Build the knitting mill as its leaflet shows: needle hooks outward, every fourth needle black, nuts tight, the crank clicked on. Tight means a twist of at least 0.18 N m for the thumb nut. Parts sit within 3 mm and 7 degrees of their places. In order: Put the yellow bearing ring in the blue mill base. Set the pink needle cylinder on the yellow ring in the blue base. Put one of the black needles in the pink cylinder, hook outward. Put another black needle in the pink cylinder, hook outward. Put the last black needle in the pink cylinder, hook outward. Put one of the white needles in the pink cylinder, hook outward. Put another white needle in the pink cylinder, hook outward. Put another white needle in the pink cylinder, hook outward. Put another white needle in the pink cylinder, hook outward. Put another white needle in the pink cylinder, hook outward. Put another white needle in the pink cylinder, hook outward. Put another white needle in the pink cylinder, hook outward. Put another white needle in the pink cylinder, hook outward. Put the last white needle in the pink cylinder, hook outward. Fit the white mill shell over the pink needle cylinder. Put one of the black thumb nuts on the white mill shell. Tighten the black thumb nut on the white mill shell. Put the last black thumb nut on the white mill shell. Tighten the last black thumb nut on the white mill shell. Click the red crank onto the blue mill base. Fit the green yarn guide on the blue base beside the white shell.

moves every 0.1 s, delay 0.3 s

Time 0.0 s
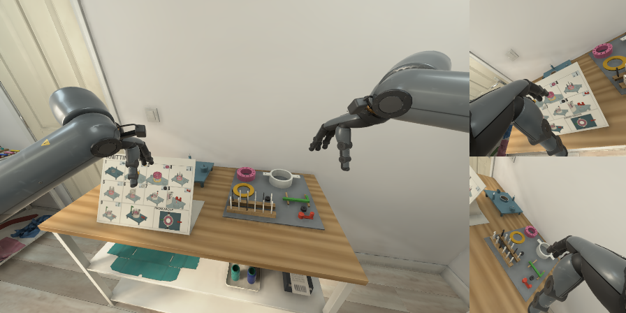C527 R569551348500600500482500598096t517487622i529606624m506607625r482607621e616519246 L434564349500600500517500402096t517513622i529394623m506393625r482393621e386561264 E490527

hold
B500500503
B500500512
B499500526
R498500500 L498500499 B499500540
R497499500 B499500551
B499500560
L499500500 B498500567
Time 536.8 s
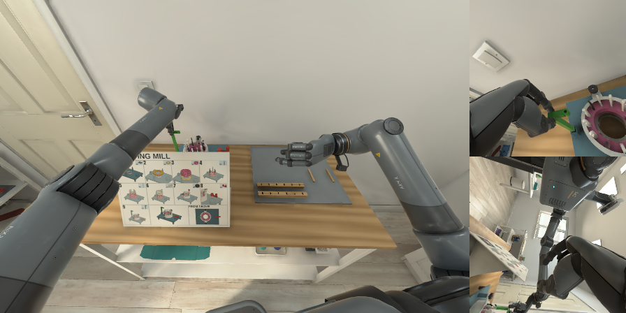C542 R539580339416533543447471420017t517523623i526570625m506543575r487540567e615596261 L427603409500600501534501406000t516466623i524444624m506455564r486458557e428565295 E488542

hold
L500500500500499500500t505486495
L499501500500498500500
L499502500
L500502500
L501502500500500501500
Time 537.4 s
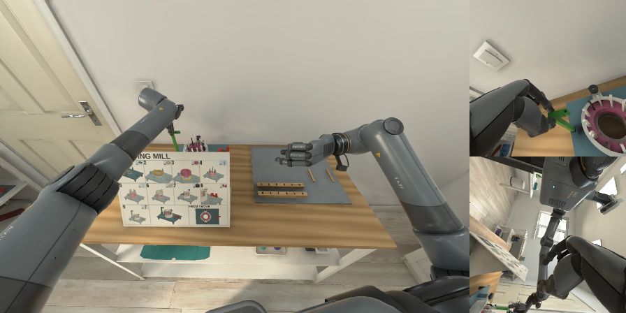C542 R540580339416533543447471420017t517523623i526570625m506543575r487540567e615596261 L427604409500600501536501407000t517466623i524444624m506455564r486458557e428565295 E488542

hold
L500501499
L499502499
hold
L500502500
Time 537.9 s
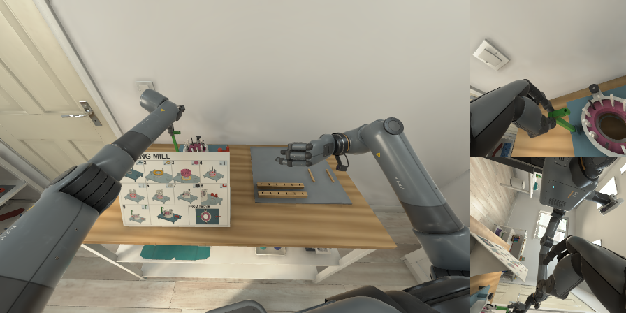C542 R539580339416533543447471420017t517523623i526570625m506543575r487540567e615596261 L427605409499600501536502407000t517466623i524444624m506455564r486458557e429566295 E488542

L501503500
L500505500
L500505500
L500506499
L500506499
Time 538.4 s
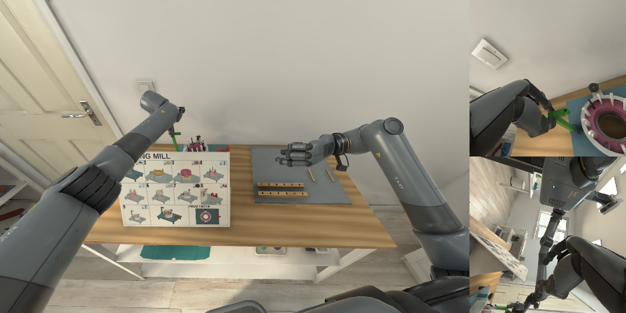C542 R539580339416533543447471420017t517523623i526570625m506543575r487540567e615596261 L427606409499600501536502407000t517466623i524444624m506455564r486458557e429566295 E488542

L499505500
L500504500
L500505500
L500506500
L500505500
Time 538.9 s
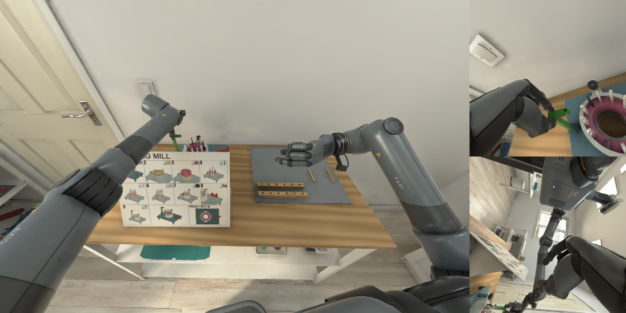C542 R540580339416533543447471420017t517523623i526570625m506543575r487540567e615596261 L427609409499600501536502407000t517466623i524444624m506455564r486458557e429568295 E488542

L500505499
L500504499
L500500500
hold
hold
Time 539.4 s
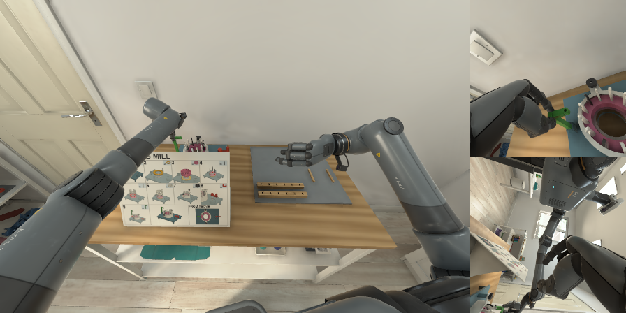C542 R539580339416533543447471420017t517523623i526570625m506543575r487540567e615596261 L427612409499600502536502407000t517466623i524444624m506455564r486458557e429569295 E488542

L500500500
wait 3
Lt502494498i500507497
Lt500501500i500499500
hold
Lt500501500i500498500
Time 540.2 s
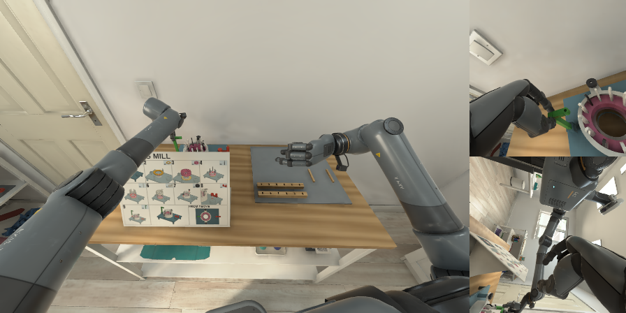C542 R540580339416533543447471420017t517523623i526570625m506543575r487540567e615596261 L427612409499600502536502407000t517466623i524444624m506455564r486458557e430569295 E488542

Lt500502500i500498500
Lt500503500i500497500
Lt500509500i501490500m500501504r500501504
Li501490500m500500506r500502506
Lm500500506r500502507
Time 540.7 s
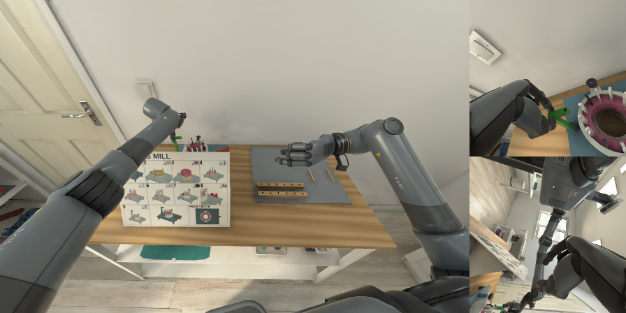C542 R539580339416533543447471420017t517523623i526570625m506543575r487540567e615596261 L427612409499600501536502407004t517469623i525441625m506455564r486458557e430569295 E488542

Lm500500506r500501505
Lm500500505r500500504
hold
Lm500500502
L500499500r500500501
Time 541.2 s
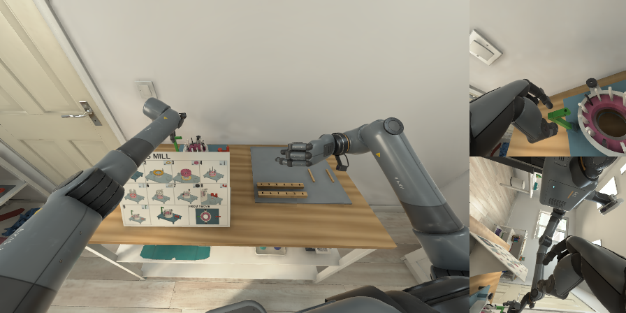C542 R540580339416533543447471420017t517523623i526570625m506543575r487540567e615596261 L427612409499600501536502407017t517477623i526431625m506456573r487460565e430569295 E488542

L500497500
L500494500
L499487499
L499479499
L499481499
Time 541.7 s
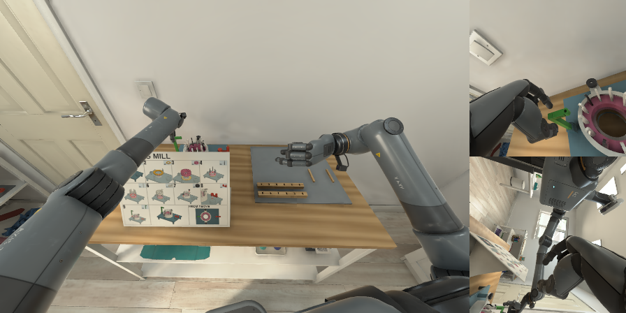C542 R540580339416533543447471420017t517523623i526570625m506543575r487540567e615596261 L427611409499600501536502407017t517477623i526431625m506456574r487460567e430568295 E488542

hold
hold
hold
hold
L501498500t500501500i500498500
